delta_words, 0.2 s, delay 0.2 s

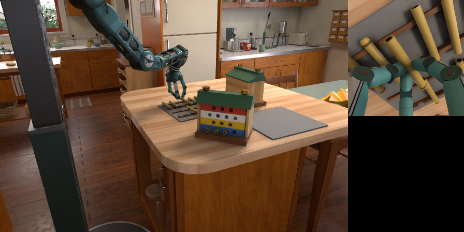R 13 408 1316, 19 98 -9, 83 -21 -51, 9, tips 0 -9 150, 17 10 154, -8 4 149. Base. Camera 1377, -1 37 93, 100 3 0

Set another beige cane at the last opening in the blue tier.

R left 14 up 5 near 86 tipaway 6 ccw 16 tipright 10 close 9t500508496i478487488m509495494 B500500500
